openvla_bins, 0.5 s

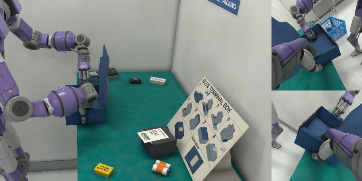R -249 139 1481, -7 89 44, -19 -45 87, 24, tips 16 30 123, 21 69 125, 4 69 125, -12 75 121. L -292 -53 1692, -5 90 43, -21 -43 88, 34, tips 15 -22 124, 21 -71 126, 4 -72 125, -13 -72 122. Base. Camera 1646, 6 -89 -45

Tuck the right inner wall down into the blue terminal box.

128 131 129 126 129 127 79 128 131 128 127 128 128 128 129 129 128 126 128 128 128 128 128 128 128 91 128 128 128 128 128 128 128 128 128 128 128 128 128 128 128
